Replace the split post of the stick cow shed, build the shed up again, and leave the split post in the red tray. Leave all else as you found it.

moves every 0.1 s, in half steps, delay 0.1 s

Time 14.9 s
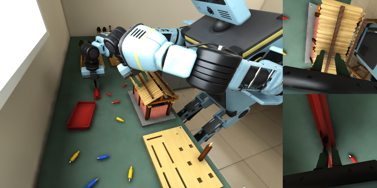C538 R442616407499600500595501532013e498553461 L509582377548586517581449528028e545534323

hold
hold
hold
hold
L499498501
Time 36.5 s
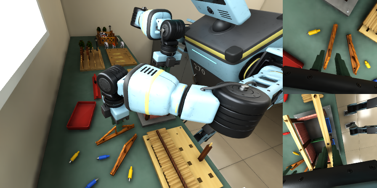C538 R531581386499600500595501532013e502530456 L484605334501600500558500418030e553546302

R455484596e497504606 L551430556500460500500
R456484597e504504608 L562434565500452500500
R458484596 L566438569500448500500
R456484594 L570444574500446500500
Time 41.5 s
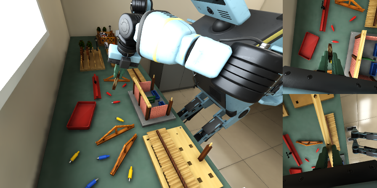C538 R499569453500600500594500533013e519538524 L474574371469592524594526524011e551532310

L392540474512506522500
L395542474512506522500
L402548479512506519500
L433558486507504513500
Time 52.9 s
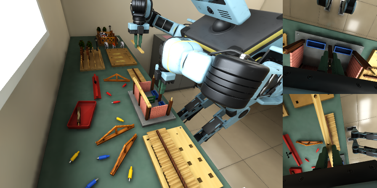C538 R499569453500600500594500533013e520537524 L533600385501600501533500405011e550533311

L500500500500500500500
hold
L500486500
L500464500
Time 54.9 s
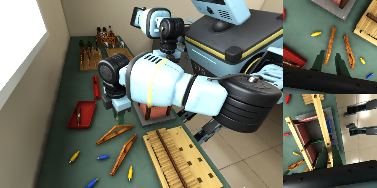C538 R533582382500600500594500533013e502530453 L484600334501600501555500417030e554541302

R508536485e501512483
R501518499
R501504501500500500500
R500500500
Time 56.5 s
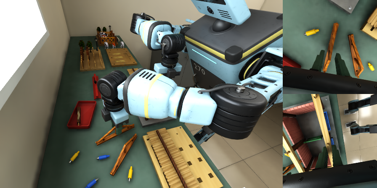C538 R534593380500600500594500533013e501535451 L483611334500600500556500417030e553547303

hold
hold
R500500500501500501517 L500500500501500501470
hold
hold
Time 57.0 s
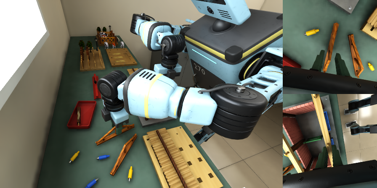C538 R534594380499600500594501533023e501536450 L483611334500600500556500417022e553547302

hold
hold
hold
R499496501 L500498500
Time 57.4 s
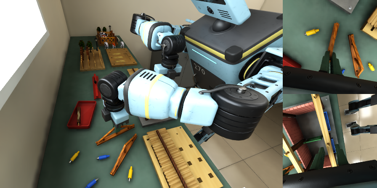C538 R534594380499600500594501533030e501536450 L483611334500600500556501417005e553547302

R493476507500506500500 L500480500
R482456516499514499500 L501454501
R460452536499534499500e498470551 L507426505e506456497
R437460555501552499500 L515406508499502499500
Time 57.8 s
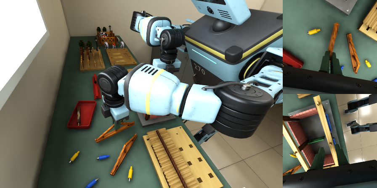C538 R531588383500600500597500525030e501533453 L483605334500600501556501417005e554545302

R426468565500560500500 L522394512
R424476565500562500500 L528396515500504500500
R424488565501564501500 L543406523500508500500
R424502565503564500500e505498574 L562422532500512497500
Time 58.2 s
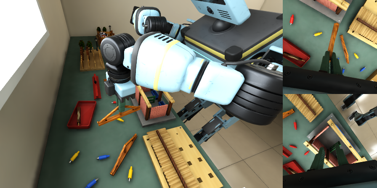C538 R515581396500600500598500480030e501530470 L489582337499600500553500415005e557534301

R424514565500562500500 L580446543500514497500
R424522565500562500500 L590468548501514499500e535472473
R425532566500562500500 L597488550501516499500
R424538565501562501500 L600500552500516497500
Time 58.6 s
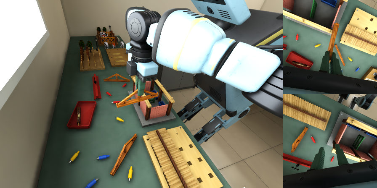C538 R498585410500600500578500438030e502531486 L506572346500600500544500410005e563526296

R424542565501564501500 L597508552500516497500
R424542565500562500500e512516546 L587514548501516499500
R424542565500562500500 L559530532501510499500
R427538562500560500500 L529540517501504499500e502510493
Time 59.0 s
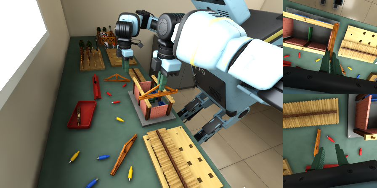C538 R479595426500600500536500407030e504537500 L527575357500600500533500406005e568525292

R438534551500550500500 L508530506
R453526538501536501500
R475514520501520501500
hold
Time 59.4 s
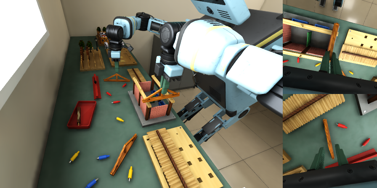C538 R469600435500600500508500400030e505541503 L528579357501600500533500405005e568526292

L500500500
hold
R500504500 L500502500
R500524500 L500506500
R500546500 L500508500
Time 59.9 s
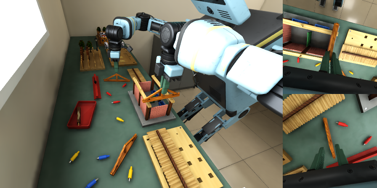C538 R469601435500600500508500400030e505542503 L528579357501600500533500405005e568526291

R500552500 L500510500
R500544500 L500512500
R500526500 L500512500
L500512500
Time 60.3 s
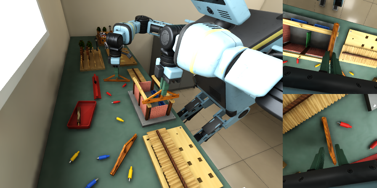C538 R469611435500600500508500400030e505546503 L528581357501600500533500405005e567528291

L500510500
L500508500
hold
L500502500500502497500
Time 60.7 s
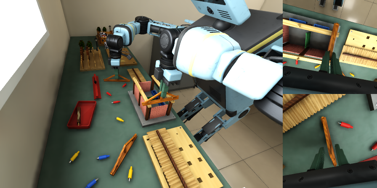C538 R469611435500600500508500400030e505546503 L528583357501600500533500405005e567528291

hold
hold
R500500500500500500470 L501502501500500500525
hold
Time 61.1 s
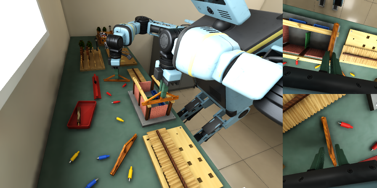C538 R469611435500600500508500400030e505546503 L528583357501600500532500405005e567529291

L500502500
hold
hold
hold
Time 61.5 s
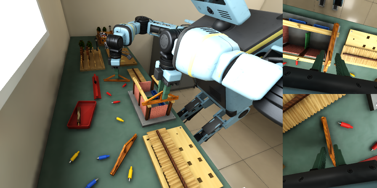C538 R469611435500600500508500400015e505546503 L528583358501600500532500405030e567529291

hold
hold
R500496500 L500496500
R501478499 L500478500
R506458495e501476499 L496460496500498500500
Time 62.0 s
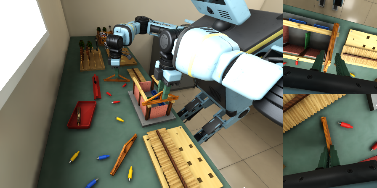C538 R469611435500600500508500400005e505545503 L528583357501600500532500405030e567528291

R526442481500496500500 L480460475500486500500
R551436464500492500500 L463472450500474500500
R567438449500488500500 L449504433500466500500
R573440444500486500500 L441530424500462500500
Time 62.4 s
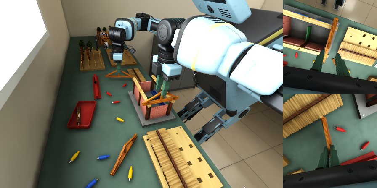C538 R476598429499600500512500401005e505539501 L522576350501600500544500410030e570527289

R576444444500486500500e494464467 L438548424500460500500e506526486
R579444444500486500500e495460462 L440552425499460501500e503522492
R579444444501486499500e495462456 L442554425499460501500
R576442444501486499500e495462450 L442554425499462501500
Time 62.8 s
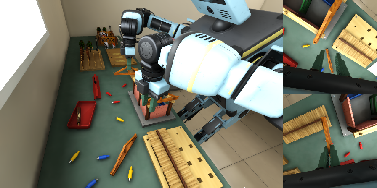C538 R491587419499600500521500402005e504533495 L511584336501600501566500425030e570531287

R576444444499486499500e498462448 L440554425499462501500
R573454447499488499500e499466449 L442552431500464503500
R553488463500490500500e498484459 L453544443500470503500
R529520479e495502477 L466530457499478501500
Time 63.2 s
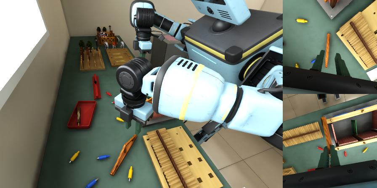C538 R508576407499600500530500405005e503525484 L498596320501600501584500446030e568537288

R510524493 L483516478499488501500
R501510499 L493504495
hold
hold
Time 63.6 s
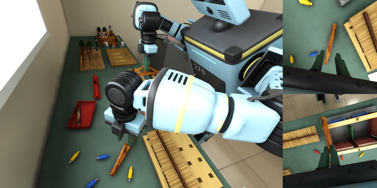C538 R511579404499600500532500405005e503525481 L494600314500600500590500456030e566540289

R500506500500498500500 L499524501
R500510500 L499548501500498500500
R499512499 L501556501
R499512499 L500544500
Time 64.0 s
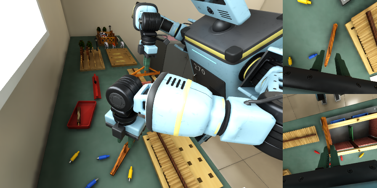C538 R511580404499600500533500406005e502526481 L494607314500600500590500456030e566543289

R500512500 L501526499
R500512500 L500508500
R500510500
R500508500
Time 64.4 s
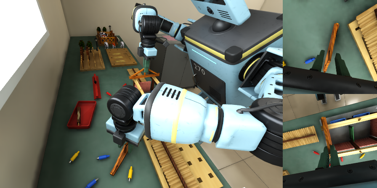C538 R511582404499600500533500406005e502527481 L494611314500600500590500456030e566545288

hold
R500502500
R500502500501500501500
hold
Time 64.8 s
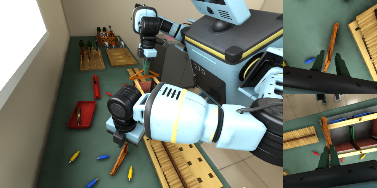C538 R511583404499600500533500406005e502528481 L494611314500600500590500456030e566545288

R500502500500500500525 L500500500500500500470
hold
hold
hold
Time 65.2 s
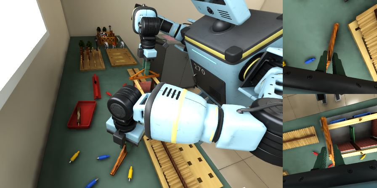C538 R511584404500600500533500406030e502528481 L494611315500600500590500456006e566545288

R500494500 L500496500
R499474501 L500478500
R500454506500494500500 L501454504500502500500
R497454527500474500500 L508428517500506500500
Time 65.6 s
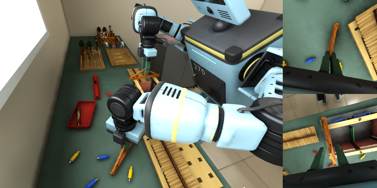C538 R511582404499600500533500406030e502527481 L494610314500600500590500456005e566544288

R492468548500452500500e509498546 L513412532499510499500
R489486562500440500500e510510561 L515402543499514499500
R489502567500438500500e511520566 L519402550500516500500
R490518566500436500500e513528567 L522404551500518500500
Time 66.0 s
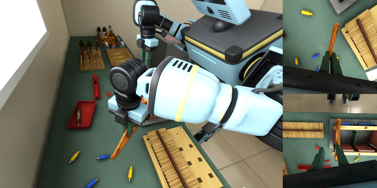C538 R510574413499600500560501420030e504526490 L496592320500600500587500450005e567536289

R489528565500436500500 L520406552501518499500
R489536565501436499500 L524412562501520499500
R487542566501436499500 L528422572500524497500e493454528
R489548565500434500500 L533444584499528499500e490458531
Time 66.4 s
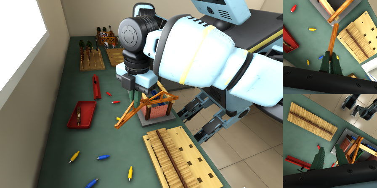C538 R507580427500600500590500457030e507534504 L501571332500600500579500438005e566526293

R490552566500436500500 L537468596500532500500
R489554565500436500500 L539496602501534499500
R489552562500438500500 L538514601501534499500
R491542552500448500500e533518545 L540528599501534499500
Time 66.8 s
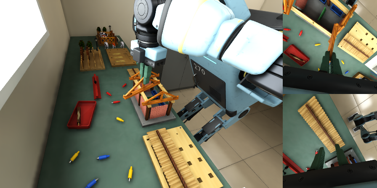C538 R505592443500600499600500509030e516545521 L510564355500600500560500420005e562520301

R494532538501460499500 L538534598501534499500
R498518521500478500500 L537538594501532499500
R498506507500492500500 L533542584501528499500e470504544
L520544555501518499500e479510527
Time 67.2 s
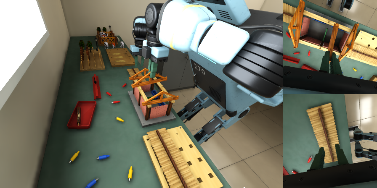C538 R504598450500600500594500533030e520546526 L518571376501600500538500408005e555522310

L509544524500510500500
L503530506
L501510501
hold
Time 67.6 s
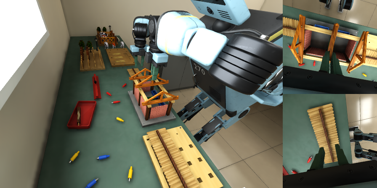C538 R503598450500600500594500534030e519546526 L520579381501600500532499405005e553524312

hold
R496526498 L499504499
R492552497500502500500 L500510497503498500500
R489566497 L499512499
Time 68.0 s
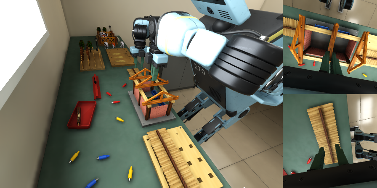C538 R503601449500600500594500533030e519547525 L520579381501600500532500405005e552525312

R490568498 L500512500
R494560500 L500512500
R499546499 L500512500
R500526497 L500510500
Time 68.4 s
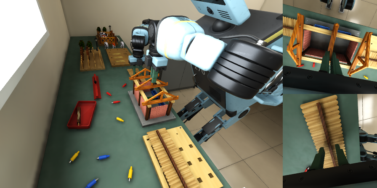C538 R501616449500600500594500533030e518553524 L520582381501600501533501406005e552527311

L501508499
hold
hold
hold
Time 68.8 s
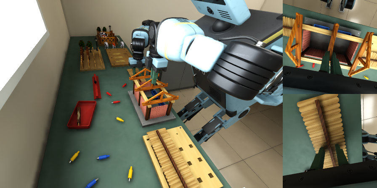C538 R501617449500600500594500533030e518554524 L520583381500600501533501405005e552527311

R499500501500502500470 L500502500500500497525
hold
R500500500
L500500500500500500500
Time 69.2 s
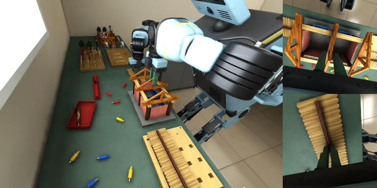C538 R501617449500600500595500532007e518554524 L520583381501600501533500405030e552527311

R500496500 L500496500
R500478500 L500474500
R501454499e499478496 L502454493500494500500
R505426493501498501500e496466496 L507452461500476500500
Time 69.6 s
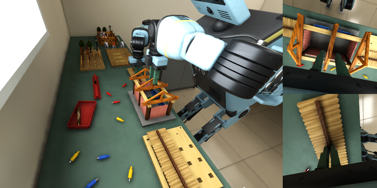C538 R501614449500600500595500532007e518553525 L520580381501600501533500406030e552526311

R508406488500498503500e495460491 L513462426500454500500
R509396481500500503500 L518474405500442500500
R511392479498500504500 L520482398500436500500
R511392479498500504500 L519494396500434500500e570496431
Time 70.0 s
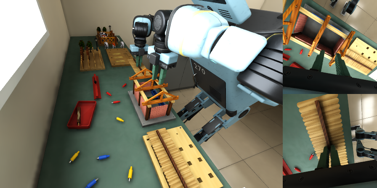C538 R503590445497600499595503533007e517543522 L524572362501600501568500427030e565522296

R512394475498500504500 L520504398499436499500e572498437
R519400464498500507500 L520516398499436499500
R525410450497500511500e482444457 L519530396499436501500
R533432432495500515500e479442441 L520544395499436501500
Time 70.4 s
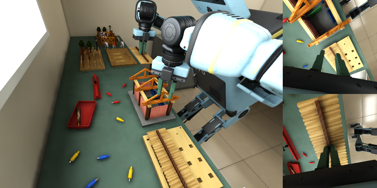C538 R507569438491600497594509532007e513532514 L528575339500600501595500467030e581524283

R541458414493498520500e473448427 L520554395500436500500
R545490404492498521500e473454414 L519562396500436500500
R547510403492500521500 L518566402499438499500
R545522404492500521500 L515556419497450500500
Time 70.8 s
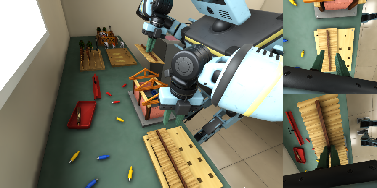C538 R515564421478597493592523532007e509524501 L532586320500600501600500509030e592530275

R547526406492500521500 L511542438499462501500
R548524404492500521500 L506522468499480501500
R548524404492500521500 L502508490500494500500
R542526407491500519500e514476376 L500500500
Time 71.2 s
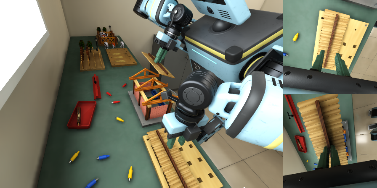C538 R526569400463592488587539530007e505517476 L534594309500600500595500532030e601536271

R536530415492498518500e519484388
R515536440495498513500e512500424
R496538469497500506500
R489526488
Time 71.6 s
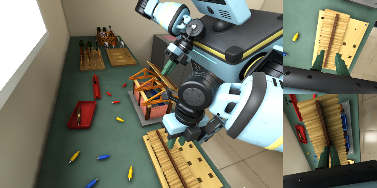C538 R531578384453587484582550529007e508515452 L534594309500600500595500532030e601536271

hold
hold
hold
hold
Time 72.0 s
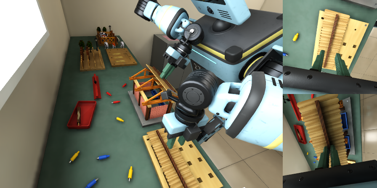C538 R531579384453587483582550529007e508516451 L534594309500600500595500532030e601536271

R496504501 L500526500
R494508503500498500500 L500552500
R493512501 L499566499
R494510500 L497568500499500501500e490514501
